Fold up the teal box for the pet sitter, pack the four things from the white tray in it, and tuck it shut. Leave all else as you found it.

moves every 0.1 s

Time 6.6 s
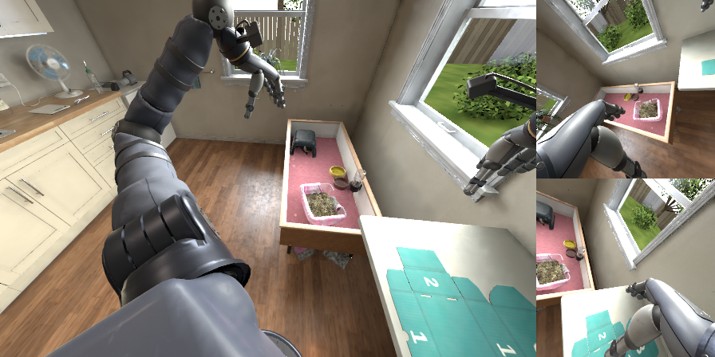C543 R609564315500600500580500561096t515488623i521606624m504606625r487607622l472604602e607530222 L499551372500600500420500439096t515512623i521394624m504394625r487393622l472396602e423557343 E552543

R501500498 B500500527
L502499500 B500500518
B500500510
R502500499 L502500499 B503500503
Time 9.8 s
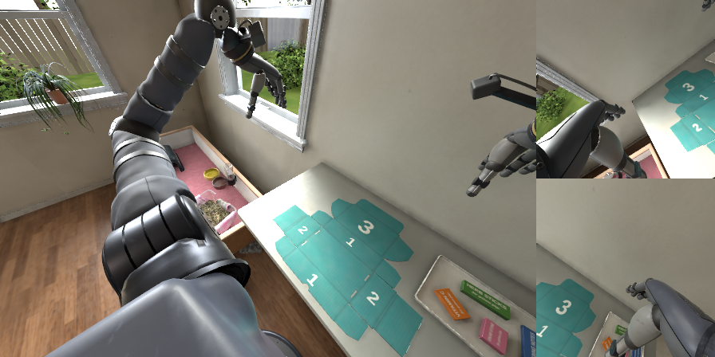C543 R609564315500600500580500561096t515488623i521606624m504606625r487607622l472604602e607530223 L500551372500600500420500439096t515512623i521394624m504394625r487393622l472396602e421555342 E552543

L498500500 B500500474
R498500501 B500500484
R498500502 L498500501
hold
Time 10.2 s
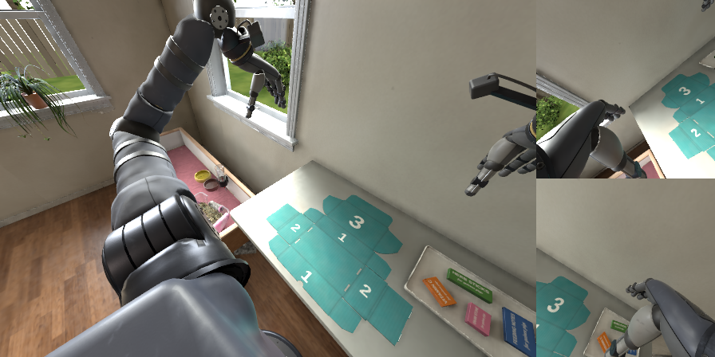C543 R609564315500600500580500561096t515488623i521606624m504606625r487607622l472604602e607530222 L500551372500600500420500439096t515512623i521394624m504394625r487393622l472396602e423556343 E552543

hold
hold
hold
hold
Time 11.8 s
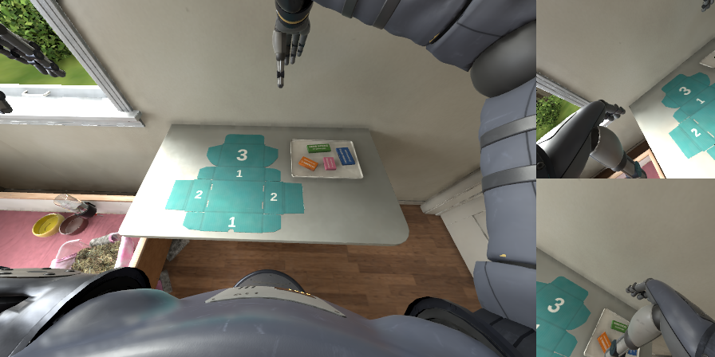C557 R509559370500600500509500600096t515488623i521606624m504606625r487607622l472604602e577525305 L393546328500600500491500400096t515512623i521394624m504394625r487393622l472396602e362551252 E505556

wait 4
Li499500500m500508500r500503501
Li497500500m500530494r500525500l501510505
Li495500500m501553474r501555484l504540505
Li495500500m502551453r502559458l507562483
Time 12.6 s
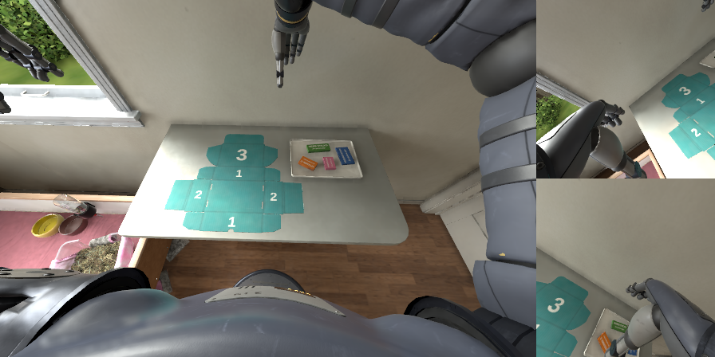C557 R509559370500600500509500600096t515488623i521606624m504606625r487607622l472604602e577525306 L393546328500600500491500400093t515512623i519394624m504415623r487409623l472402605e362551251 E505556

Lm502530457r502538446l506552457
Lm501510475r502513462l503525456
Lm500501492l500503473
Lm500500498r500500496l500500493
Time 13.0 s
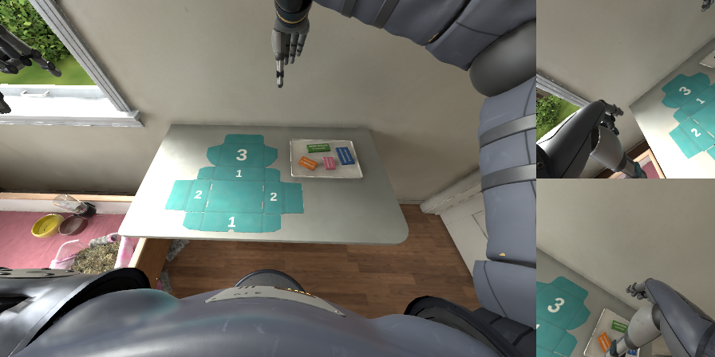C557 R509559370500600500509500600096t515488623i521606624m504606625r487607622l472604602e577525306 L393546328500600500491500400072t515512623i515395624m506456575r490460568l478462564e362551251 E505556

Lm500500499l501500498
Ll501500498
Rm500497500 Ll501500498
Ri498500500m500480498r500487501l500497502
Ri496500500m500453483r500460494l502476507 Ll500499499
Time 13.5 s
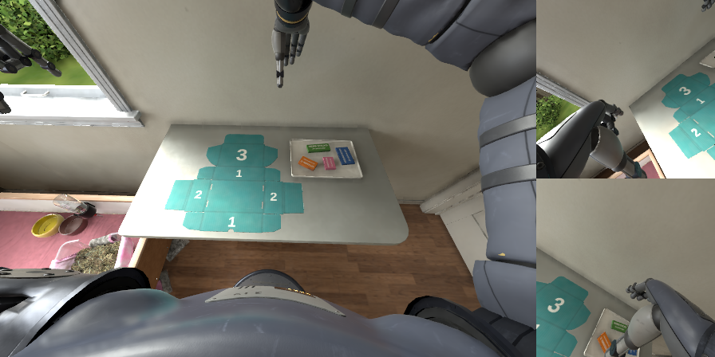C557 R509559370500600500509500600096t515488623i520606624m504593624r487599622l472602603e577525306 L393546328500600500491500400072t515512623i515395624m506456574r490460566l479462560e362551251 E505556

Ri495500500m502444459r502439468l506444494
Rm503461454r503449451l507439465
Ri498500500m502484467r502476453l504462454
Rr501495474l501490464
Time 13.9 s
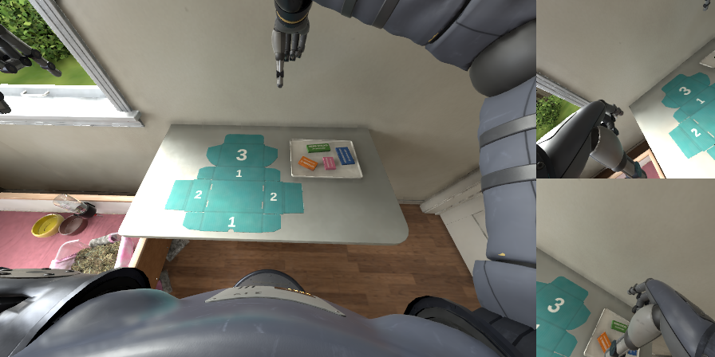C557 R509559370500600500509500600071t515488623i516605624m506544577r490540571l478537569e577525306 L393546328500600500491500400072t515512623i515395624m506456574r490460566l479461560e362551251 E505556

Rl500500488
Rm500500499l501500498
Rr500500499l501500498
Rl500501497
R499502499499500501500
R496505497498500504500l500501499
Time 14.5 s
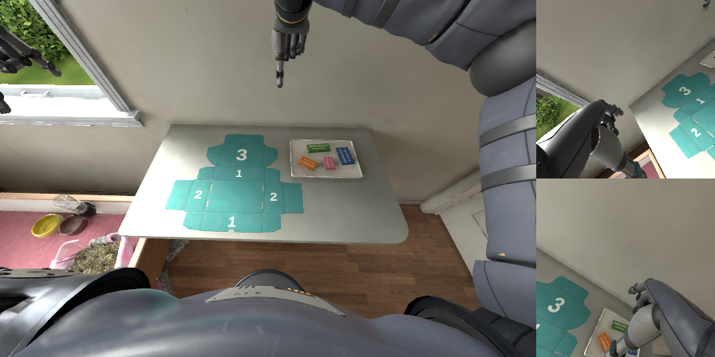C557 R509559370499600499509501600071t515488623i516605624m506543575r490540566l478539560e577525306 L393546328500600500491500400072t515512623i515395624m506456574r490460566l479461560e362551251 E505556

R492509495496500507500e502504501
R488513492493500509500e502504501
R484516489491500512500e503507501
R480518486489501516500e504510502
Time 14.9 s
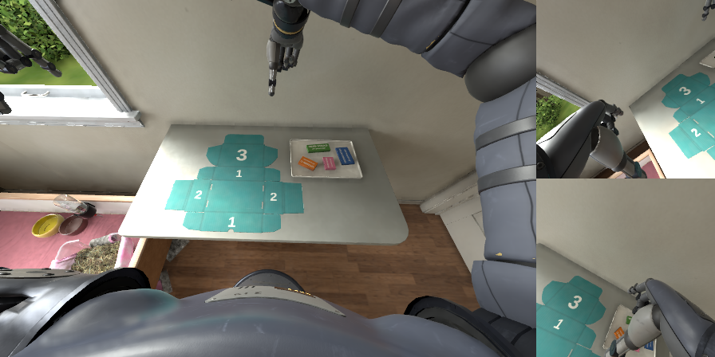C557 R504564367488599492508509599071t515488623i516606624m506543575r490540566l478539560e578528306 L393546328500600500491500400072t515512623i515395624m506456574r490460566l479461560e362551251 E505556

R477518483487502519500e506512502
R474517480484503522500e506512502
R471515477481505524500e506515502
R469512475478507527500e507518502
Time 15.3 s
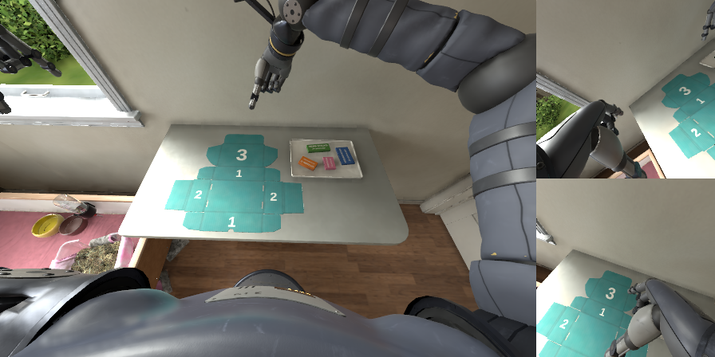C557 R492571358459587472506533594071t515488623i516606624m506543575r490540566l478539560e580533307 L393546328500600500491500400072t515512623i515395624m506456574r490460566l479461560e362551251 E505556

R468506474475509529500e509519501
R469499476471511530500e508521501
R470492479468514531500e509523500
R473486485465517532500e510525499
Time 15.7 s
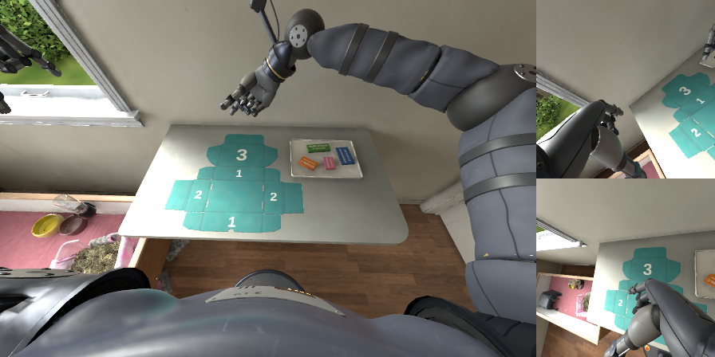C557 R476571347423545455496568573071t515488623i516606624m506543575r490540566l478539560e584542307 L393546328500600500491500400072t515512623i515395624m506456574r490460566l479461560e362551251 E505556

R477480493461519533500e508525499
R483476503457521533500e508526499
R492476513454522532500e508531497
R500479524451523532500e509531495
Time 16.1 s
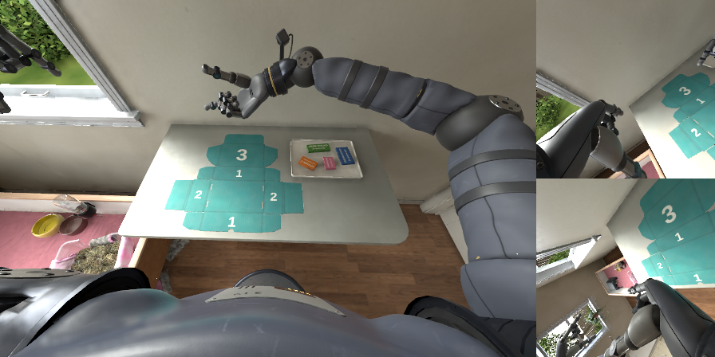C557 R466558347406470482467592520071t515488623i516606624m506543575r490540566l478539560e587554307 L393546328500600500491500400072t515512623i515395624m506456574r490460566l479461560e362551252 E505556

R509486534449525531500e507530495
R517496541447526530500e507532493
R525509545445525529500e506533492
R531523547443525528500e506533490
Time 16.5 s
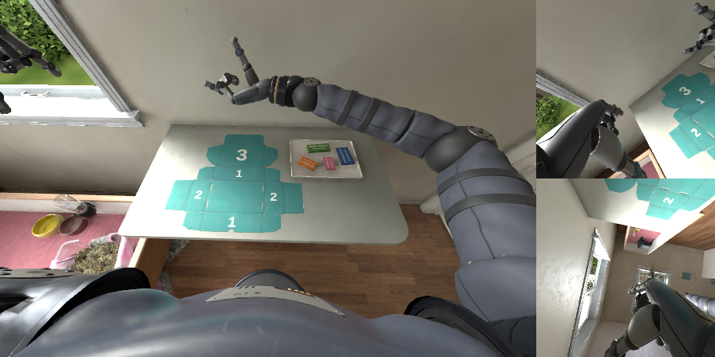C557 R474555367435446553427563475071t515488623i516606624m506543575r490540566l478539560e590567304 L393546328500600500491500400072t515512623i515395624m506456574r490460566l479461560e362551251 E505556

R536538544443525527500
R538551536443525526500e503533488
R538561526443525524500e502533487
R535568513445524522500e500531487
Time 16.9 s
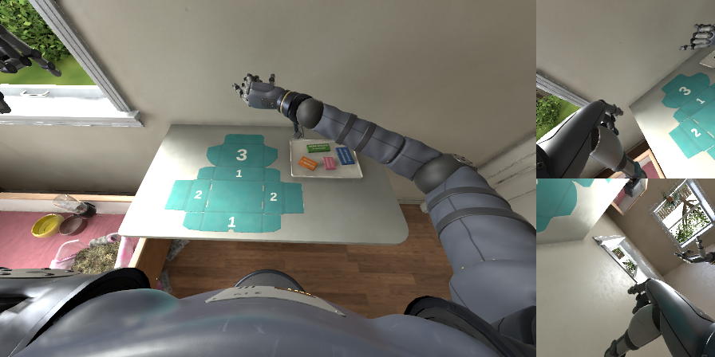C557 R492578385479499598402503479071t515488623i516606624m506543575r490540566l478539560e591580299 L393546328500600500491500400072t515512623i515395624m506456574r490460566l479461560e362551251 E505556

R531569502449522520500e500528486
R527566491452520517500e500526486
R523561482455518515500e499525486
R518555475458516513500e499522487
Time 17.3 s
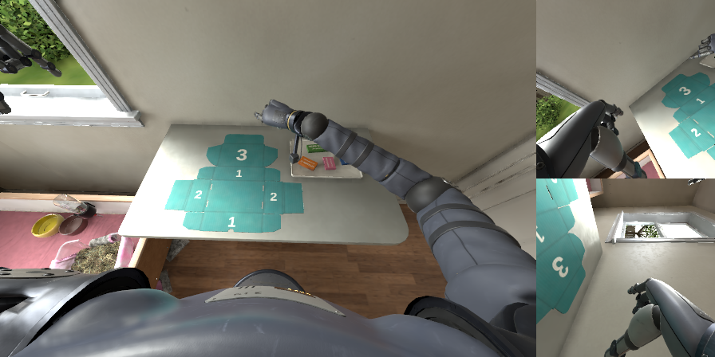C557 R505610381498565576405474519071t515488623i516606624m506543575r490540566l478539560e592592293 L393546328500600500491500400072t515512623i515395624m506456574r490460566l479461560e362551251 E505556

R514548472462514510500e499518488
R510540470466512508500e499515489
R507533470470510507500e499513490
R505526472475507506500e499511491
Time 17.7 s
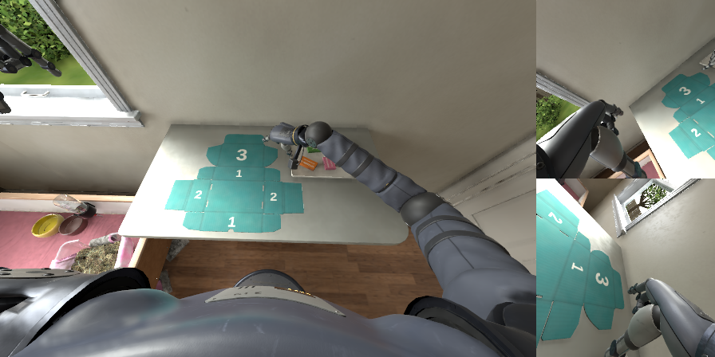C557 R510630367496594533416479549071t515488623i516606624m506543575r490540566l478539560e591599288 L393546328500600500491500400072t515512623i515395624m506456574r490460566l479461560e362551251 E505556

R504519476479506505500e499509493
R503513480484505503500e499507494
R502509486489503502500e500505496
R501505492493501501500e500503498
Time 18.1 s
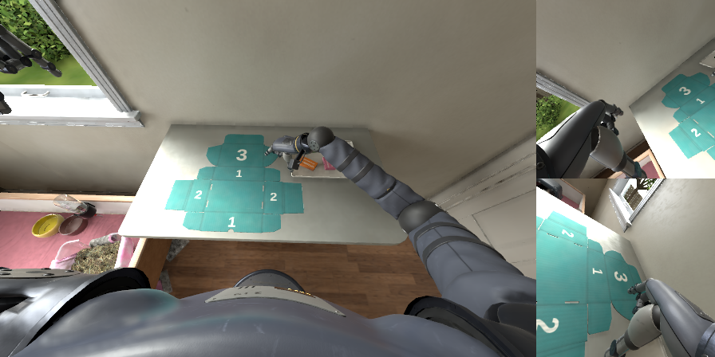C557 R511637357492599511420488559071t515488623i516606624m506543575r490540566l478539560e591603285 L393546328500600500491500400072t515512623i515395624m506456574r490460566l479461560e362551251 E505556

R501502497
hold
R500500500
hold
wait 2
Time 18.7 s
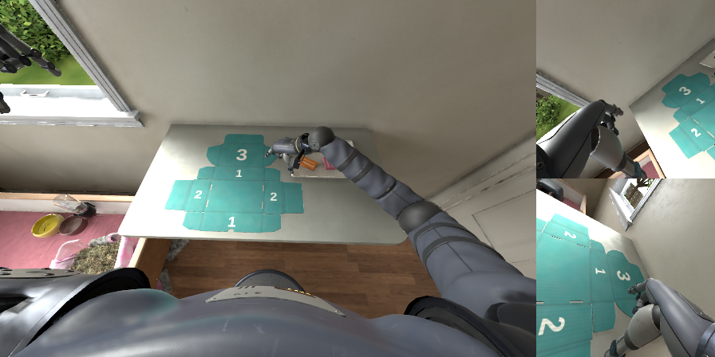C557 R511637356492599506421490560071t515488623i516606624m506543575r490540566l478539560e591603285 L393546328500600500491500400072t515512623i515395624m506456574r490460566l479461560e362551251 E505556

R500502500t500507502i500493502 L505513504500504500500t500493502i500513502
R500504501t500512501i500489501 L510527509501507500500t500488501i500517498
R500505502t500511501i500489501 L514538514501510499500t500489501i500515496
R500505502t500510499i500488495 L516544516501512499500t500490499i500512487
